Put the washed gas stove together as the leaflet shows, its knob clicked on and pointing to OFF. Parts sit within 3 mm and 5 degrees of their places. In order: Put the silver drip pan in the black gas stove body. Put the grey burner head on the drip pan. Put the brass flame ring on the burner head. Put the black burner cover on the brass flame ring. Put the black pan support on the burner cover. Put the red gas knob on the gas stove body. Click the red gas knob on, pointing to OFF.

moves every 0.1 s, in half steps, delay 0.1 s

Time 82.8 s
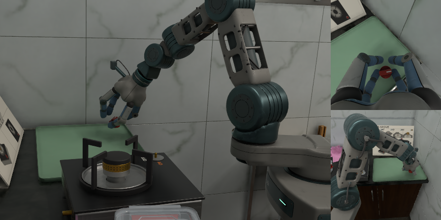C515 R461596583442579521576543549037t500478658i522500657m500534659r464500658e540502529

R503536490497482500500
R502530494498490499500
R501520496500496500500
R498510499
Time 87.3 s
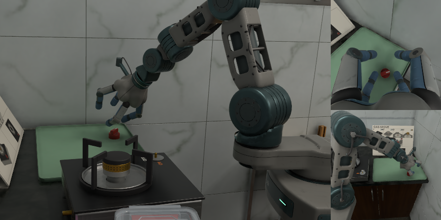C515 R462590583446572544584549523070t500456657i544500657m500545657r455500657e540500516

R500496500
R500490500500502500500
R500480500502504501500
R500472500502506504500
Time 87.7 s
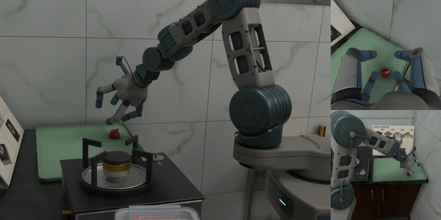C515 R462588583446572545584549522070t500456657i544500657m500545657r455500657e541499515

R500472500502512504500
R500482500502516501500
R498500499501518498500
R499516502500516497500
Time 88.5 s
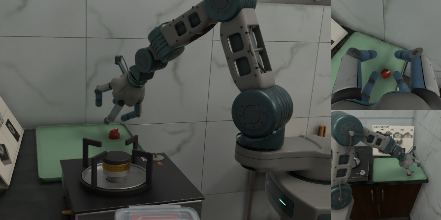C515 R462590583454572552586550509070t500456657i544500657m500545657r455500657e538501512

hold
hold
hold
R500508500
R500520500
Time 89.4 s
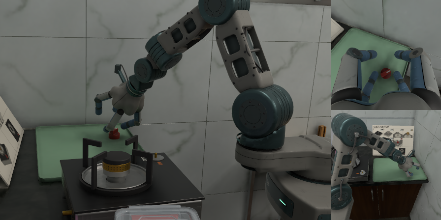C515 R462598583454572552587549508070t500456657i544500657m500545657r455500657e533503515

R500518500
R500510500
hold
hold
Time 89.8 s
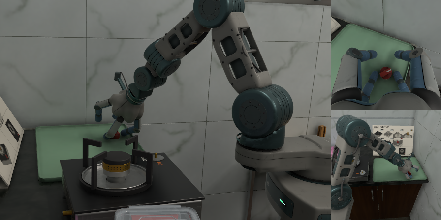C515 R462601583454572553587549508070t500456657i544500657m500545657r455500657e532504516

hold
R500504500t500512500i489500500m500488500r512500500
R500506500
R500506500t500511500i489500500m500489500r511500500
Rt500505498i492500497m500492497r509500497
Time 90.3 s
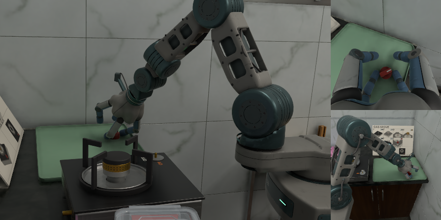C515 R462602583454572553587549508052t500466658i536500657m500536658r464500658e531505516

Rt500510495i483500493m500481492r519500492
Rt500515493i476500489m500472487r528500487
Rt500512495i480500491
Rt500507497m500474488r526500488
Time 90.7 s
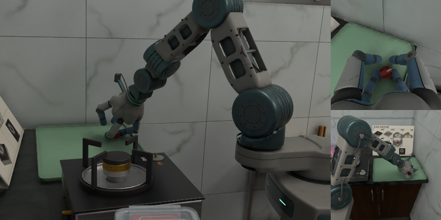C515 R462602583454572553587549508036t500479652i517500650m500533656r468500656e531505516

Rt500499500i499500500m500477490r522500490
Rt500487507i521500511m500499502r501500502
Rm500498502
R500498500t500490505i518500508
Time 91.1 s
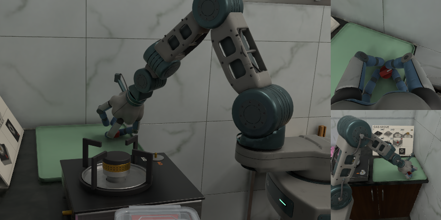C515 R462602583454572553587549508041t500475655i519500652m500534657r466500657e531505516

R501494498500498500500m500495500r504500500
R502484497500494500500r505500499
R506476492500490500500m500494499r506500499
R508468486500482500500m500494498r506500498
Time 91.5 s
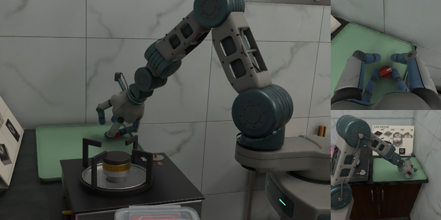C515 R463600582453572551586549510047t500469657i531500657m500535659r465500659e534503515

R512464479500474500500m500493498r507500498
R517464472500468500500m500493497
R519468466498464499500m500492497r508500497
R520470462498462499500
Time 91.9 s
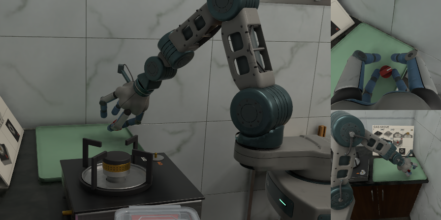C515 R465593577444572541583549527047t500469657i532500657m500534659r466500659e544498513

R519474459500462500500m500492497
R522476456500462500500m500491497r509500497
R521476453499462502500m500491496
R523476454497462500500r510500496
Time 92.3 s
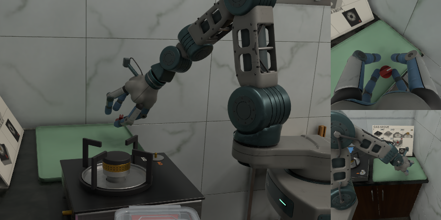C515 R469587567435572525572549549046t500469657i532500657m500534658r466500658e552496511

R521478453498462499500m500490496
R521480453498460499500r510500496
R522480452497460500500r510500496
R524480453497462500500m500489496
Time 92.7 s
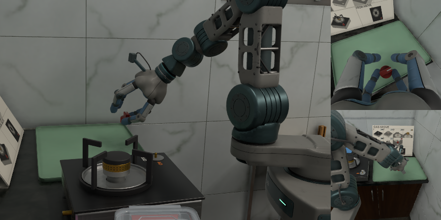C515 R474582557431572506556549567046t500469657i532500657m500534658r467500658e556495510

R522482452500462500500r511500496
R522484449498462499500m500488496
R521484450498462499500r512500496
R521484450498460499500
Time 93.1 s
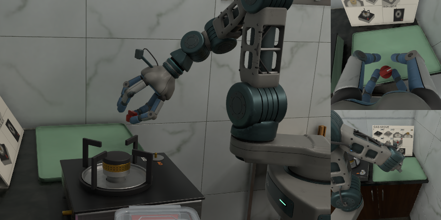C515 R479578546432572487537549579046t500469657i532500657m500533657r467500657e559495510

R522484449498460499500m500488496e495500509
R522486449497460500500m500487496r513500496
R522488449499462502500
R521488453500462500500
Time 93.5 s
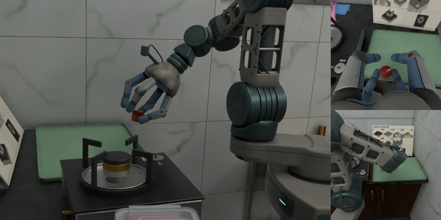C515 R484575534438572468513549586046t500469657i532500657m500533657r467500657e559495511

R521488450498462499500m500486496r514500496
R521490450498462499500
R522492452498460499500
R520492452498460499500m500485496
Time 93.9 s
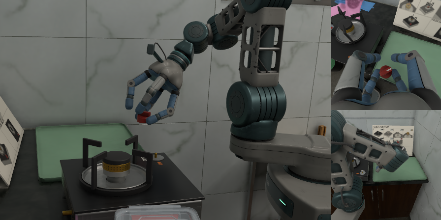C515 R488573523449572453489549587046t500469657i532500657m500533658r467500658e558495513

R520492452498462499500r515500495
R520494452500462500500m500485495
R518496454499462502500
R517500455498462499500m500484494
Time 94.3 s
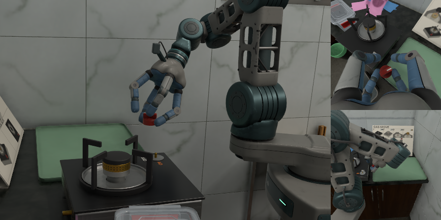C515 R493571513465572441465549580046t500469657i532500657m500533658r467500658e556495516

R516502457498464499500r516500495
R515508458500464500500r516500494
R515514461500466500500
R513522467500474500500m500484494r517500494
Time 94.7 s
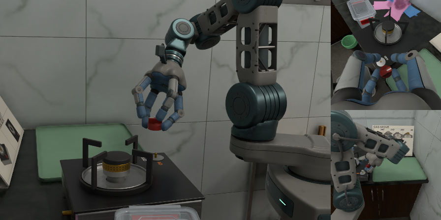C515 R497572503482572433445549568045t500469657i532500657m500533658r467500658e552495518

R510526475500482500500m500484493
R507524485500488500500m500483493
R504522495r517500493
R501516498r518500493
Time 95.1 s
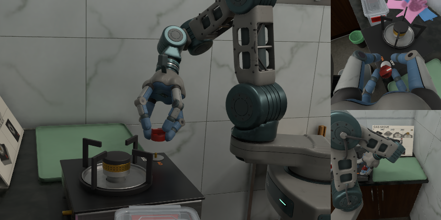C515 R499578499491572431437549560045t500469657i532500657m500533658r467500658e550496518

R501508498500500500500m500483493
hold
Rr518500493
Rr519500493
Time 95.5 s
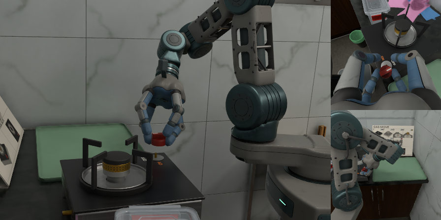C515 R499579499491572431437549560045t500469657i532500657m500533658r467500658e550496518

Rm500482493
R498500499r519500492
R498502493
R497504488500502500500
R496508482m500481492r519500492
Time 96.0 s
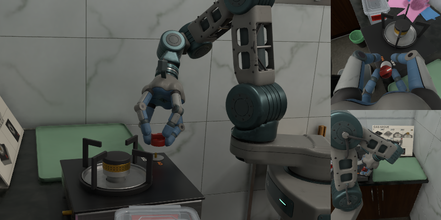C515 R499580497490572431437549560045t500469657i532500657m500533658r467500658e550496518

R494508478500504500500r520500492
R496506479
R498506486
R499506494
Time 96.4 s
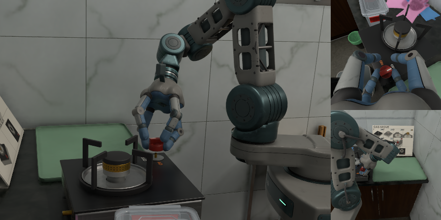C515 R498581493489572431438549561045t500469657i532500657m500533658r467500658e550496515

R498506499m500480492
R500506500
R500508500r521500491
R500508500
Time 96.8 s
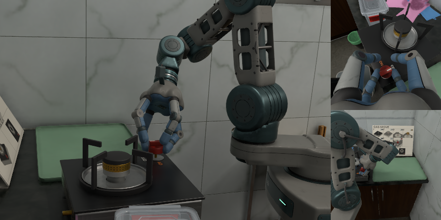C515 R498583493489572431438549561045t500469657i532500657m500533658r467500658e549496516

R500506500
Rm500479491
hold
Rr521500491
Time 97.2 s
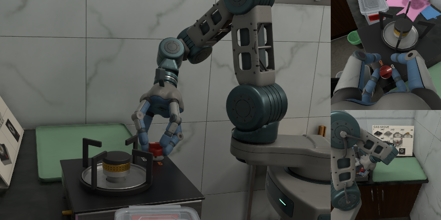C515 R498584493489572431438549561045t500469657i532500657m500533658r468500658e549496516

hold
R500502500
R500506500500498500500r522500491
R500510500500496500500m500478491
R500514500
R500514500
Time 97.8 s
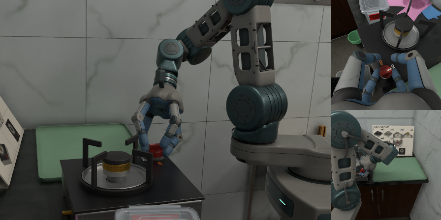C515 R498585493490572431437549560045t500469657i532500657m500533658r468500658e548496517

R500514500
R498518499m500477490
hold
Rm500476490
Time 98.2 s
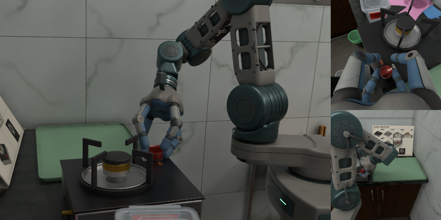C515 R498586493490572431436548560046t500469657i532500657m500533657r470500656e548496517

R497510500
R497502500r519500493
R497496500m500475490
R498492499r520500493
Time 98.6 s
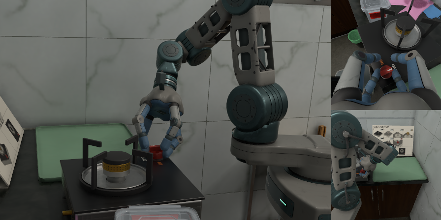C515 R498586493491572431437549560046t500469657i532500657m500533657r469500657e548496516

Rm500474490r520500493
hold
Rr522500492
hold
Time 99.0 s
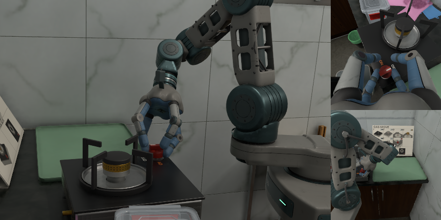C515 R498585493490572431437549560044t500469657i532500657m500531657r466500658e548496516

Rm500476491
Rr524500491
R500508500m500477491r524500490
R500518500r525500490
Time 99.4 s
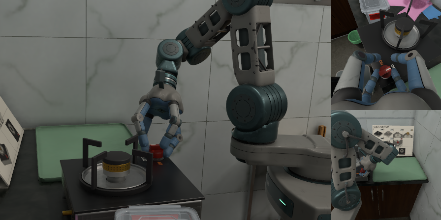C515 R498585493490572431437549560043t500469657i532500657m500531658r466500659e548496517

R500520500m500477490r525500489
R500522500r524500490
hold
hold
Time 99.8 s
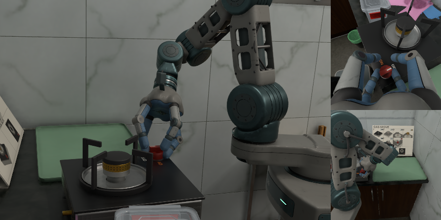C515 R498586493490572431436548560045t500469657i532500657m500532658r468500657e548496517

R497512500
R497502500
R500496500
R500492500m500476489
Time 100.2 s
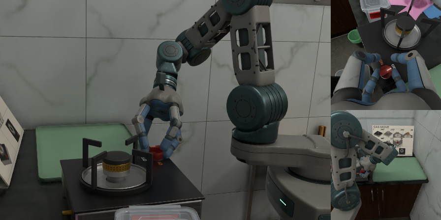C515 R498586493491572431437549560045t500469657i532500657m500532658r467500658e548496516

R500492500r525500490
hold
hold
Rm500476489
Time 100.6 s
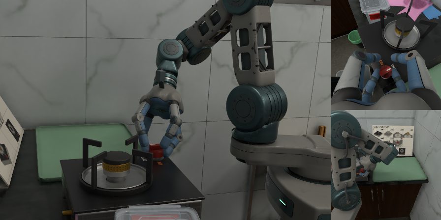C515 R498585493490572431437549560044t500469657i532500657m500532658r467500658e548496516

R500502500
R500510500r526500489
R500520500
R500524500r527500489
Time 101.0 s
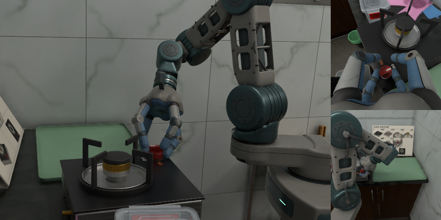C515 R498586493490572431436549560044t500469657i532500657m500531657r467500658e548496517

R500528500
R498530499
R497526500
R497516500m500477491
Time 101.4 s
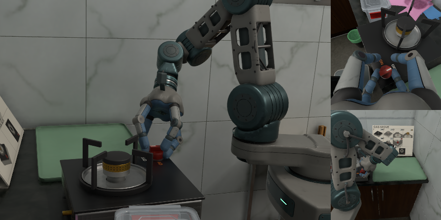C515 R498586493490572431435548559044t500469657i532500657m500531656r468500657e548496517

R497504500m500477492
R498496499
R500492500r527500489
hold
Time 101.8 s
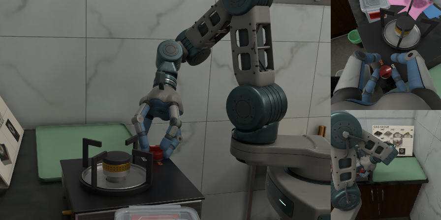C515 R498585493490572431437549560045t500469657i532500657m500533658r468500658e548496516

Rm500475491
hold
Rm500474490
hold
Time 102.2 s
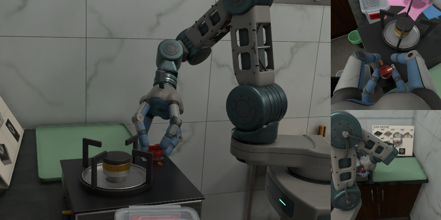C515 R498585493490572431437549560046t500469657i532500657m500533659r469500658e548496516

Rt500494500i506500500m500479490r520500490
R498498499t500484500i516500500m500490493r509500493
Rm500493493r506500493
R500498497m500495494r503500494
R498498499m500498496r501500496
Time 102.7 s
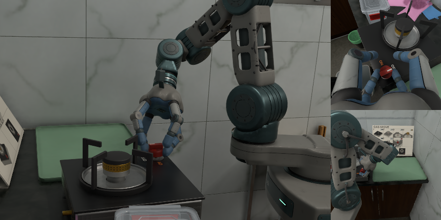C515 R498585493490572431437549560061t500454658i545500658m500534656r467500655e548496516

R500496500m500500498r499500498
R500496500m500502499r497500500
Rm500505501r496500501
R500498497m500506501r494500502
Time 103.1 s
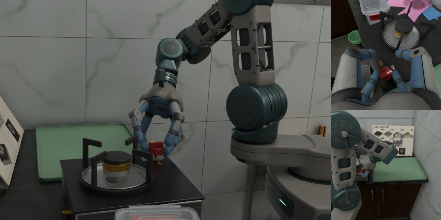C515 R498584492490572431437549560064t500453657i547500657m500536654r464500653e549496516

Rm500508503r493500503
Rm500508503r492500503
Rm500507502r493500502
Rm500504501
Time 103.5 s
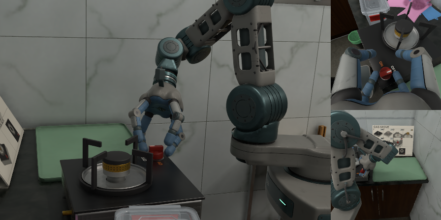C515 R498584492490572431437549560073t500453657i547500657m500544656r456500656e549496516

Rt500506500i494500500m500495501r505500501
Rt500512500i488500500m500489501r511500501
R502502501t500512500i488500500
Rt500510500i489500500m500490500r510500500
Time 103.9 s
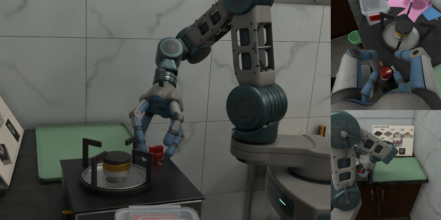C515 R498584492490572431437549560060t500461658i541500657m500540658r460500658e549496516

Rt500505498i491500497m500491497r509500497
Rt500511495i482500493m500479492r521500492
Rt500517491i472500486m500468484r532500484
R502502501t500516493i475500487m500467484r533500484
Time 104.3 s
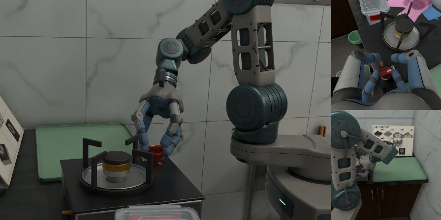C515 R498584492490572431437549560044t500472654i526500654m500535657r466500657e549496516

R500504503i484500492m500468484r532500484
Rt500501500i498500500m500471486r529500486
R500502503t500496503i507500505m500475489r525500489
R500502503t500486508i524500513m500497501r502500501
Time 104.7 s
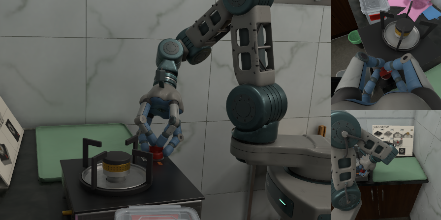C515 R498584492490572431437549560031t500484649i507500645m500534657r466500657e549496516

R500502503t500486507i523500511r503500501
Rt500489505i518500508m500496501r504500501
R500502503m500494500
Rr506500499
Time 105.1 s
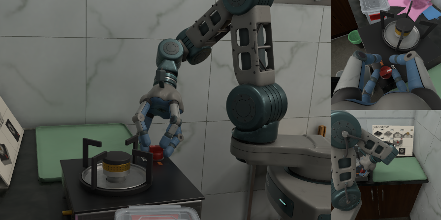C515 R498584493490572431437549560047t500469657i530500657m500535659r465500659e549496516

Rm500493499r507500499
Rm500492498
Rm500491497r508500498
hold
R500506500500496500500m500490496r509500497
R500508500500492500500m500490496
R500510500m500489496r510500496
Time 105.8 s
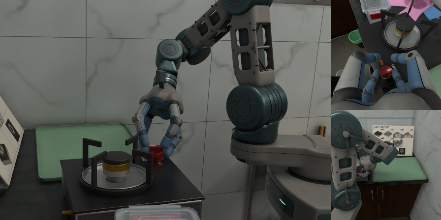C515 R498585493492572431435549558046t500468657i531500657m500534658r466500659e547496517

R500510500
R500510500
Rm500490497r509500497
R500500500m500490497
R500494500
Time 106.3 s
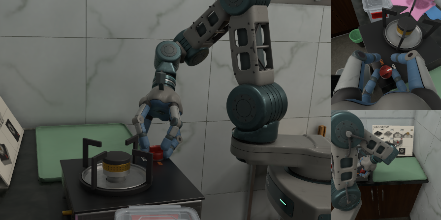C515 R498586493493572431435549558046t500468657i531500657m500533658r467500657e547496517

R500488500r510500497
R502486501m500489496
Rm500488496r511500497
R500496500
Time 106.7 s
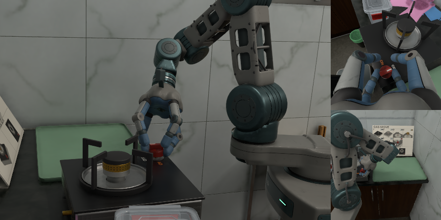C515 R498584493493572431435549558046t500468657i531500657m500533658r467500658e548496517

Rr512500496
Rm500487496
hold
R500502500
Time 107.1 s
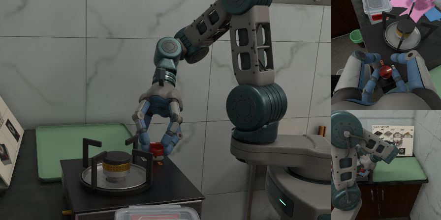C515 R498584493493572431435549558046t500468657i531500657m500533658r467500658e548496517

R500510500m500487495r513500495
R500518500m500486495
R500518500r514500495
R502516501
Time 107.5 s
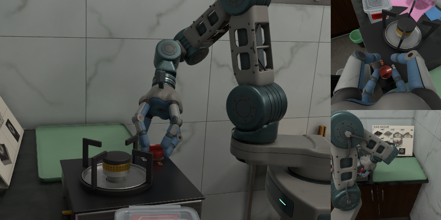C515 R498586493493572431435549558045t500468657i531500657m500533658r467500658e547497518

hold
Rm500486495
R500502500r513500496
R500494500
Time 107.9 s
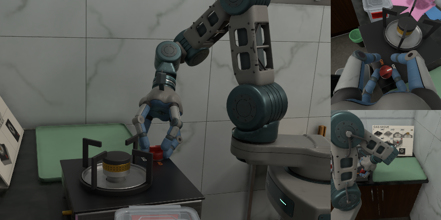C515 R498586493492572431434548558045t500468657i531500657m500533657r468500657e547496518

R500488500m500485495
R502484501
Rr515500495
Rm500484495
